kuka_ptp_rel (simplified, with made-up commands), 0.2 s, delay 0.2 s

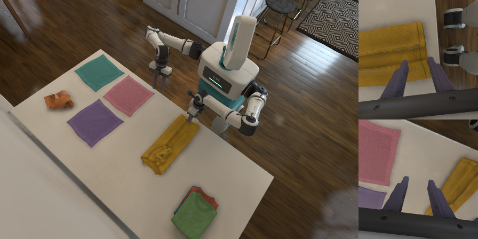R joints 98 70 -68 127 -78 98 -136, 384 -256 997, 26 13 -96, -27 96 6, 44. L joints 111 18 -102 118 -79 74 12, 337 9 883, 7 -5 -100, -100 -7 -6, 46. Torso joints 280. Base. Camera 970 332 2128, -40 -26 -88, -67 73 9

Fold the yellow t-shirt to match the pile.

R: PTP_REL {A1 -0.31, A2 -2.68, A3 -1.00, A4 -0.40, A5 0.67, A6 0.53, A7 8.74}
L: PTP_REL {A1 -0.34, A2 2.22, A3 0.10, A4 1.78, A5 -1.12, A6 -1.33, A7 -0.50}
